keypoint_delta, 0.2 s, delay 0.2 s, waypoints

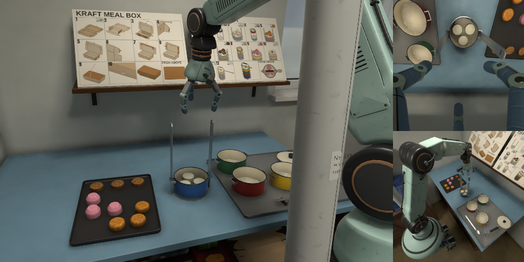R 8 240 842, -5 99 15, -98 -8 19, 98, tips 0 -56 147, 47 27 148, -53 31 147. Base. Camera 545, 1 37 93, 100 -3 0

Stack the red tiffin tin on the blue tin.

R552501493534504494465496511t500482499i519510499m488507500 B500500500
